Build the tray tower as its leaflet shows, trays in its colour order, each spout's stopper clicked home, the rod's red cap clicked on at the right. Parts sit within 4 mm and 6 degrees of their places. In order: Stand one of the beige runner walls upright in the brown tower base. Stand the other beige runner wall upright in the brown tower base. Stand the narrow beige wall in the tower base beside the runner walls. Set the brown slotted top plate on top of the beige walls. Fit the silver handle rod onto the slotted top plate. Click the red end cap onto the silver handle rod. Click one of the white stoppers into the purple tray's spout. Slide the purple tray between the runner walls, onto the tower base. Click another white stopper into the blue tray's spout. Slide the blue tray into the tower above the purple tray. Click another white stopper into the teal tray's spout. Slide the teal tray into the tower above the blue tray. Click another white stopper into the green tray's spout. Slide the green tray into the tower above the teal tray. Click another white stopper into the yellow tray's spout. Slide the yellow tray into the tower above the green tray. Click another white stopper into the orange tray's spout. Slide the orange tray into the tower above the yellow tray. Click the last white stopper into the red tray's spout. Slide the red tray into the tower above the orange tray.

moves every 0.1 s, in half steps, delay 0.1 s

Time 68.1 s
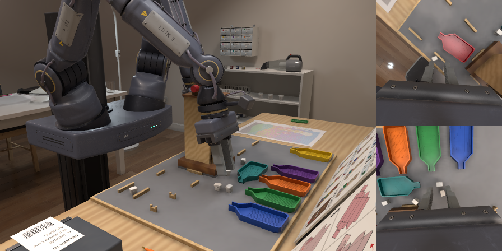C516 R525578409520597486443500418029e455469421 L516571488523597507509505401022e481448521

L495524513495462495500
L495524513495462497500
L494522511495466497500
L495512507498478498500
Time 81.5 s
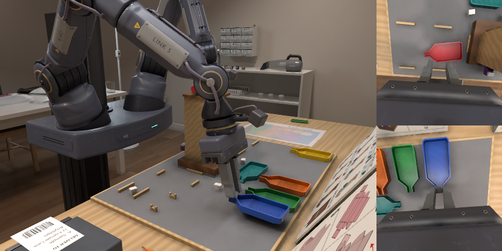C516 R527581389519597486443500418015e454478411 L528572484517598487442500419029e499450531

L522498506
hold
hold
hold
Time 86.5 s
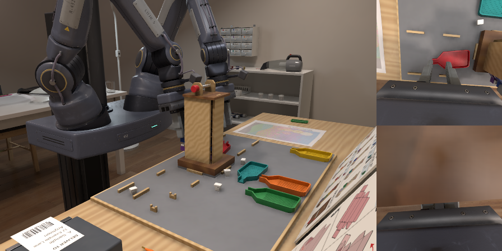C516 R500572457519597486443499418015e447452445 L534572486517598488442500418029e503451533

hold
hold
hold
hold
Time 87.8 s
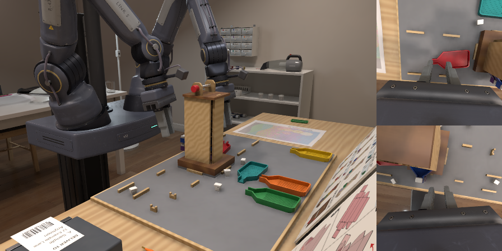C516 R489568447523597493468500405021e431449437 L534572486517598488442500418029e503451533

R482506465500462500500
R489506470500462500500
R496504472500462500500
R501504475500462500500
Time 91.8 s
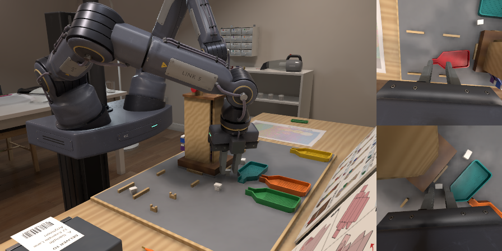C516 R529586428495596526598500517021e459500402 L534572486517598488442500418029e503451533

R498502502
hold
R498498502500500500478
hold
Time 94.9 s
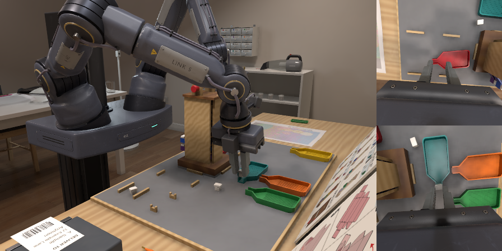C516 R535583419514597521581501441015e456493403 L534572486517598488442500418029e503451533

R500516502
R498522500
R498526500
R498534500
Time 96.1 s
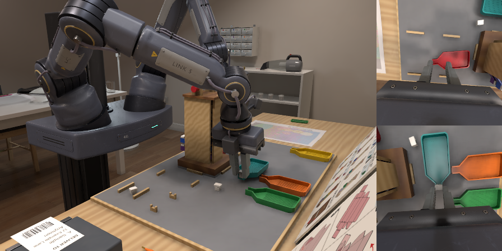C516 R536583419514597521581501441015e456493403 L534572486517598488443500418029e503451534

R498498500
hold
hold
R465470489500510500500
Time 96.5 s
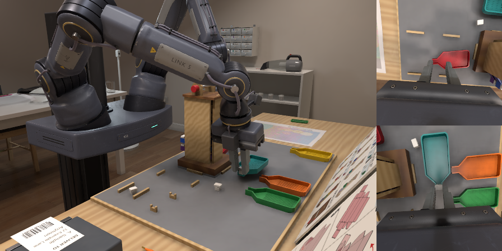C516 R535582419514597521581501441015e456492403 L534572486517598488442500418029e503451534

R434444477500522500500
R418430470500526500500
R416432473500526502500
R418432472500526502500
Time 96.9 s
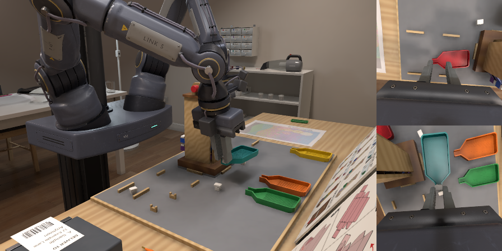C516 R522571414517597518572500430015e444481402 L533572486517598488442500418029e503451534

R418432472500526502500
R418432472500526502500
R417434477500526502500
R414440490499528504500
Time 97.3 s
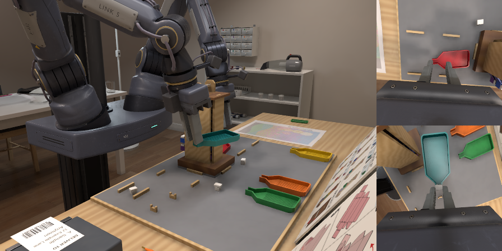C516 R505557408520597515556501417015e425468407 L534572486517598488442500418029e503451533

R411448507497532507500
R413460531498536509500
R419474550498536511500
R424486567497534513500
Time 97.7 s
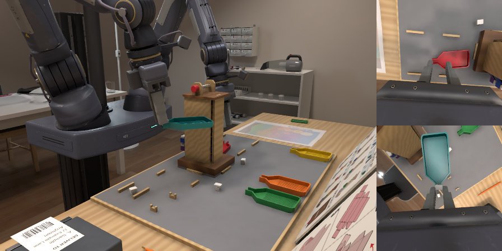C516 R487547411518598508535501406015e410455420 L534572486517598488442500418029e503451533

R429494579497534513500
R430500584497534513500
R431500586497534513500
R431500586497534513500
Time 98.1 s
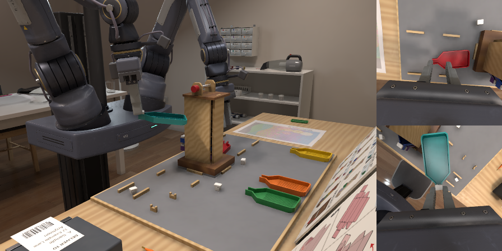C516 R472546427510599502510501400015e400448436 L534572486517598488442500418029e503451533

R431500586497534513500
R437504589499536513500
R453510588498536509500
R477520585497536503500
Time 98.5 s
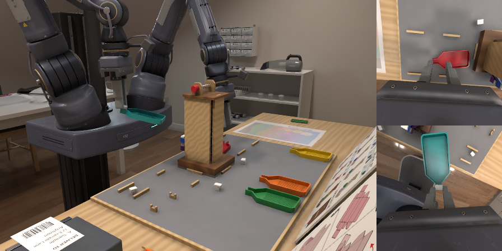C516 R458547445502600497484498401015e392446448 L534572486517598488442500418029e503451533

R503528581497534495500
R532536571497532488500
R554540560496528482500
R569546557495528478500
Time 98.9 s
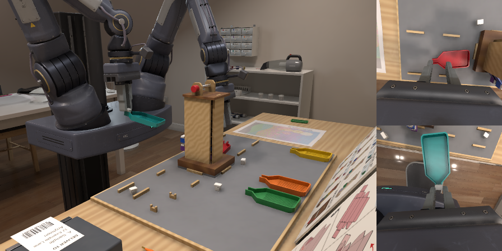C516 R460553460505600493460496408015e398446441 L534572486517598488442500418029e503451533

R577548555495526477500
R576548549495524478500
R569542534496520482500
R545526517497512488500
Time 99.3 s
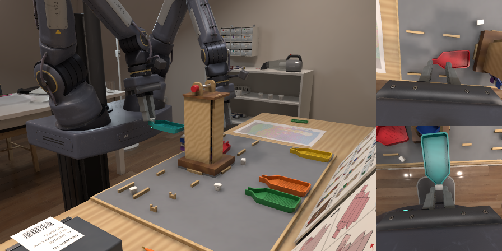C516 R476563470517598487445499417015e430452431 L534572486517598488442500418029e503451533

R520510506
R502500502499502496500
hold
hold
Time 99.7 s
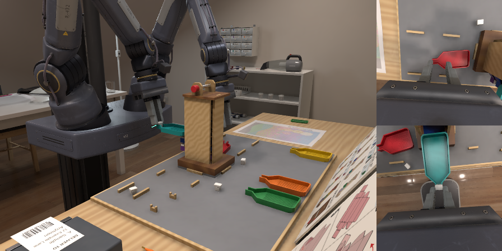C516 R480566472521597486441501419015e440453433 L534572486517598488442500418029e503451533

R510498492
R521498485500500502500
R530498479
R535498474
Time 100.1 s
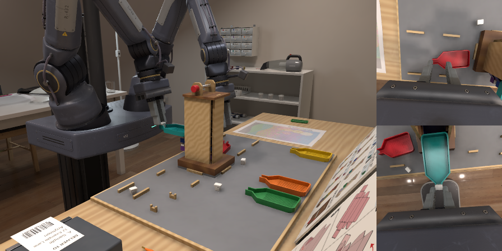C516 R483566470520597486441500419015e440454432 L534572486517598488442500418029e503451533

R542498468
R546500466
R546500468
R541500471e514516481
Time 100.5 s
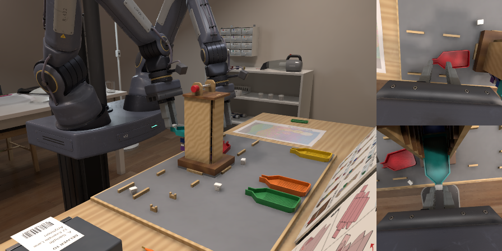C516 R492566463520597486441500419015e441456429 L534572486517598488442500418029e503451533

R530500477498500498500e511514485
R519500486
R509500494
hold
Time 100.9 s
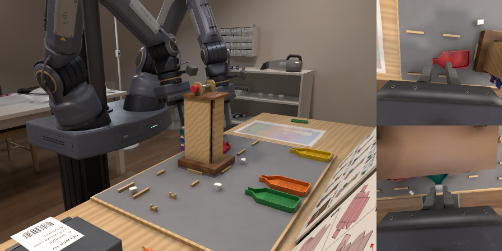C516 R499566459520597485441500419015e443459426 L534572486517598488442500418029e503451533

R498498500
hold
hold
R498498502500500500510
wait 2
R498500500
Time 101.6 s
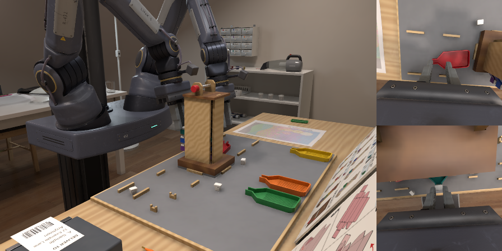C516 R499566459520597485441500419020e443459426 L534572486517598488442500418029e503451533

R498496500
R493480506
R484464503500500500503
R468472474
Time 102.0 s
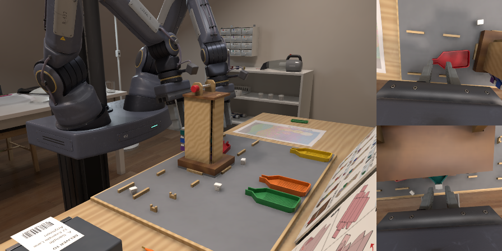C516 R498564459520597485441500419025e442458426 L534572486517598488442500418029e503451533

R452492439500502500500
R444504418500504502500
R443508416502506502500
R448512419502508502500
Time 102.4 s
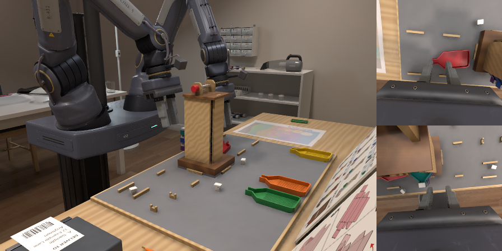C516 R490562448520597485440500420028e428454425 L534572486517598488442500418029e503451533

R452518418500510502500
R456524417501514504500e464504485
R460530417503518505500
R466536417505522505500
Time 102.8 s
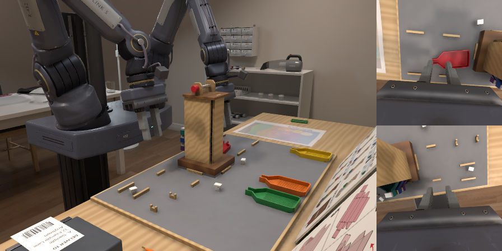C516 R480565431517597485435500424028e416453423 L534572486517598488442500418029e503451533

R468542419505524505500
R468544419503526505500
R472542424503524505500
R482526455501516504500
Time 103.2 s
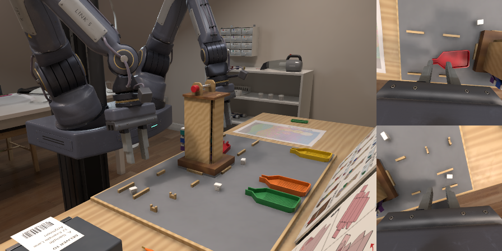C516 R473574413511599487423500437028e415457417 L534572486517598488442500418029e503451533

hold
R498498500
hold
hold
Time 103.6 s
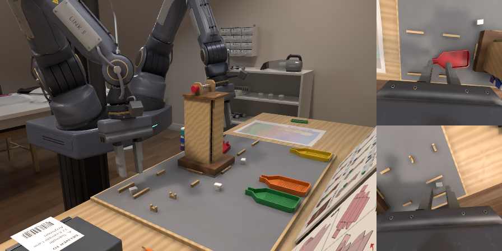C516 R471578407508599487418499442028e416459415 L534572486517598488442500418029e503451533

R500498502
hold
R501498504
R501498504
hold
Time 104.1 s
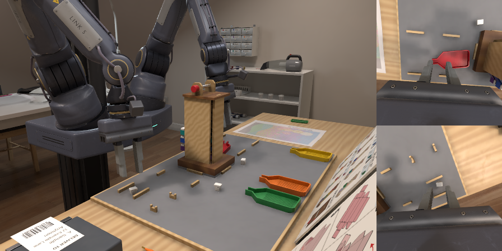C516 R471578407508599487418499442028e416459415 L534572486517598488442500418029e503451533

hold
R500522498502500498500
R501544496502498498500
R503544495
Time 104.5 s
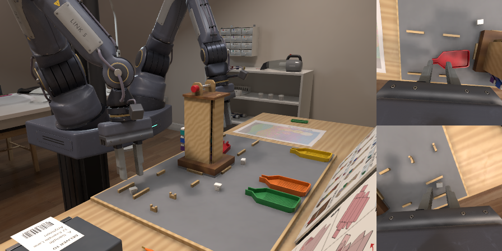C516 R471581407509599488418500442028e417460414 L534572486517598488442500418029e503451533

R502530498
R500514500e508512488
Re498506492
hold
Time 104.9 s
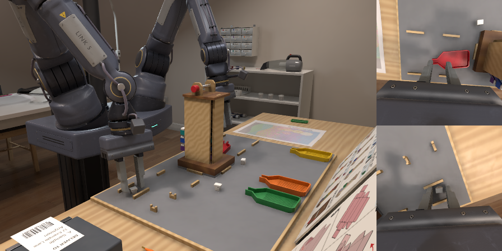C516 R472587406509599488419500442028e421464409 L534572486517598488442500418029e503451533

R498498502500500500471
hold
hold
hold
hold
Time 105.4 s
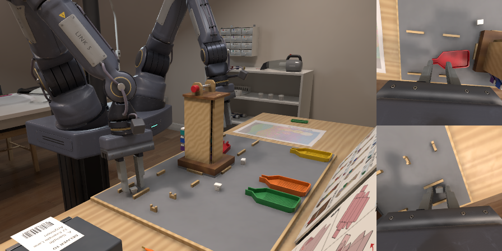C516 R472586406509599488419500442020e421465409 L534572486517598488442500418029e503451533

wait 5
R498500500
hold
hold
R498478500
R504458501
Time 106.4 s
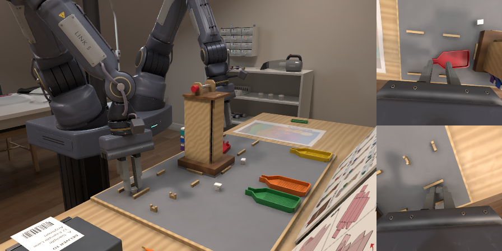C516 R471586406509599488419500442015e421465409 L534572486517598488442500418029e503451533

R539458502500494500500
R576470502500488500500
R598478499500486500500
R600478501500486498500
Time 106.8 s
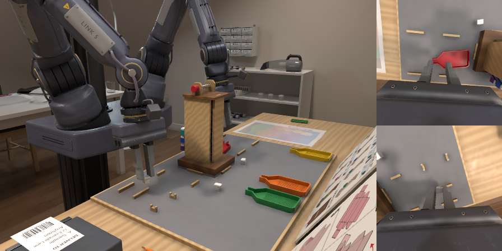C516 R482579406510599488422500437015e421463411 L534572486517598488442500418029e503451533

R598482501500486498500
R598486501498486498500e557538482
R598492501498486500500
R598496499500486500500
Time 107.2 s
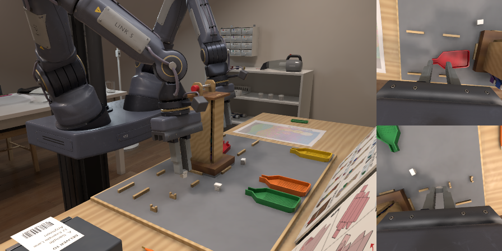C516 R503576406511599489429500430015e432470407 L534572486517598488442500418029e503451533

R600502501500486498500
R600508501500486498500
R598512501500486498500
R592516501500486498500
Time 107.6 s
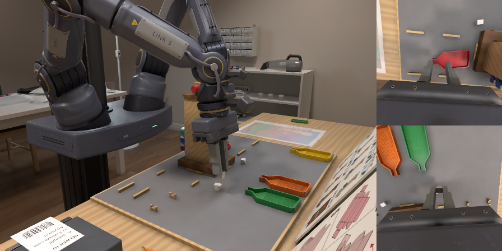C516 R524577406512599491437500423015e447479406 L534572486517598488442500418029e503451533

R572522501498488498500
R547526500
R520518500498498500500
R506506501500498500500
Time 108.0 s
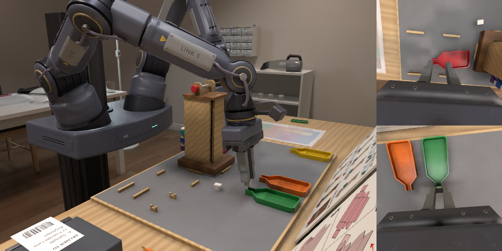C516 R538582406513599491442500419015e459489407 L534572486517598488442500418029e503451533

hold
hold
R498502500500502502500
R498506498503502503500
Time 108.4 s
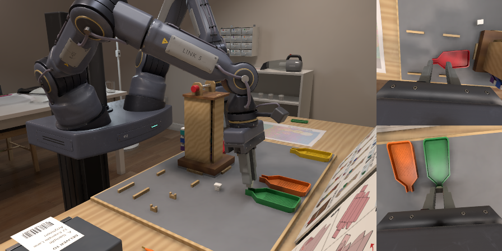C516 R538582406513599491442500418015e460490407 L534572486517598488442500418029e503451533

R500508500
R500510500e501514494
R498516502e503516493
R498524500
